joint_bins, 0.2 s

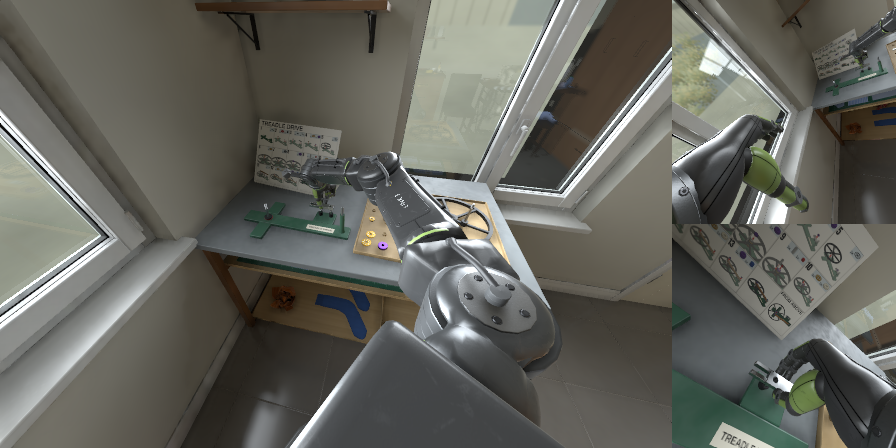R joints 86 45 -116 43 73 -55 75, 602 -561 72, -5 1 -100, 46 -89 -3, 17, tips 14 30 124, 23 62 125, 6 62 125, -10 43 56, -22 41 51. L joints 116 84 -31 130 -54 103 -142, 207 270 499, 24 -11 -97, -87 43 -26, 96, tips 15 12 123, 21 -106 124, 4 -106 125, -13 -107 122, -28 -104 102. Torso joints 399. Base. Head -48 42. Camera 78 -62 615, 50 -55 -67, -74 -67 0

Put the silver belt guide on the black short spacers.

128 129 128 130 127 128 129 5 128 128 128 128 128 128 128 128 128 128 128 128 128 128 128 128 128 128 128 128 128 128 255 128 128 128 128 128 128 128 128 128 128 128 128 128 128 128 128 128 128 128 128 128
